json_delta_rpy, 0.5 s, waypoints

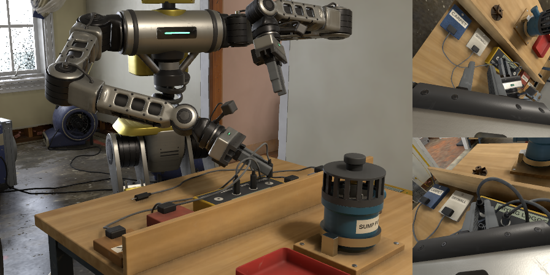R 567 36 78, 54 70 -46, 79 -61 0, 14. L 436 143 227, 48 1 -88, 62 -71 33, 26. Base. Camera 1541 -520 418, -89 38 -24, 39 92 0

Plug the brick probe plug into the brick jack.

{"right": {"position": {"x": -0.4, "y": -0.7, "z": -13.4}, "rotation": {"roll": -0.6, "pitch": 0.2, "yaw": 0.0}, "grip": 0.00}}
